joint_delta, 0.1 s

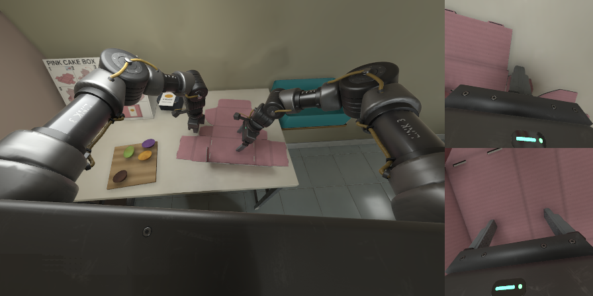R joints 82 14 -125 80 -31 6 72, 546 -58 17, 2 38 -92, 100 -6 0, 100. L joints 84 4 -127 60 -60 9 60, 594 166 20, 0 12 -99, 100 -2 0, 0. Torso joints 823. Base. Head 3 60. Camera 114 4 682, 50 2 -87, 5 -100 0

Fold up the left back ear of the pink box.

R488493492483503502489501 L486487497471504503491500 T499 B500500500
